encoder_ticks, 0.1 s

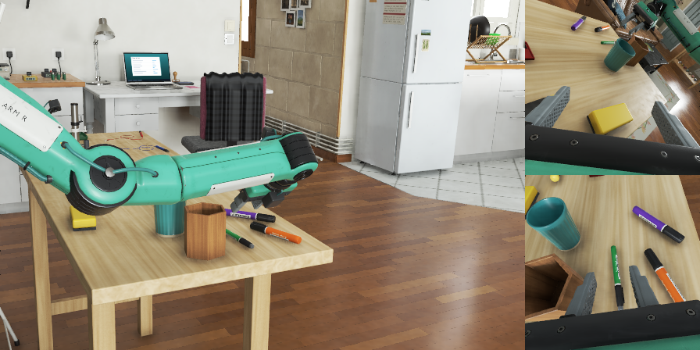R joints 49 14 -23 49 -105 95 -89, 718 -149 93, -15 73 -67, 98 19 -1, 44. L joints -22 7 16 130 -108 71 -32, 416 206 129, 59 -74 -34, -60 -68 43, 110. Torso joints 706. Camera 213 -1300 491, 41 88 -25, 91 -42 4
2609,2211,1781,2611,856,3131,1034,44,1802,2124,2235,3529,822,2855,1683,110,706

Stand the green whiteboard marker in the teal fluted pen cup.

2610,2208,1779,2597,854,3125,1024,40,1802,2124,2234,3528,823,2855,1683,110,706
